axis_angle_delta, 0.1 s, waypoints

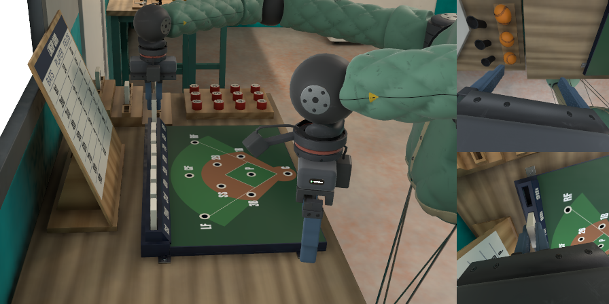R 806 -71 944, 0 0 -100, -97 -24 0, 11. L 419 592 1062, 0 0 -100, 0 -100 0, 110. Base. Camera 457 1313 1538, 10 -89 -45, -99 -13 4

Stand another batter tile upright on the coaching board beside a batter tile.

right position: -0.1 0.8 -0.7; rotation: -0.21 -0.77 0.60 0.4; gripper: 0.0
left position: 0.0 0.0 0.0; rotation: 0.78 -0.62 -0.10 0.1
base: 0.0 0.0 0.0
